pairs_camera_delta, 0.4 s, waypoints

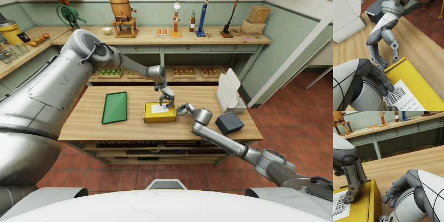R 84 7 788, -67 30 68, 35 -68 65, 24, tips 15 31 134, 25 71 135, 7 71 135, -12 71 131. L -14 -41 770, -33 66 67, -94 -18 -28, 28, tips 15 -28 134, 25 -72 135, 7 -72 135, -11 -43 71. Base. Head 0 52. Camera 1474, 0 -61 -79

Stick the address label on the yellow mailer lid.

R: position x=+2 y=-3 z=-4 rotation rx=-0.1 ry=-0.1 rz=+0.0 grip=+16 thumb thumb_x=-3 thumb_y=-15 thumb_z=+1 index index_x=+0 index_y=+4 index_z=+0 middle middle_x=+0 middle_y=+4 middle_z=+0 ring ring_x=+0 ring_y=+5 ring_z=+0 | L: position x=-2 y=-2 z=-4 rotation rx=-0.2 ry=-0.1 rz=+0.2 grip=+13 thumb thumb_x=+0 thumb_y=+0 thumb_z=+0 index index_x=+1 index_y=-10 index_z=+2 middle middle_x=+1 middle_y=-17 middle_z=+4 ring ring_x=+0 ring_y=+0 ring_z=+0 | base forward=+0 left=+0 turn_left=+0.0 | head pan=-0.1 tilt=-0.2
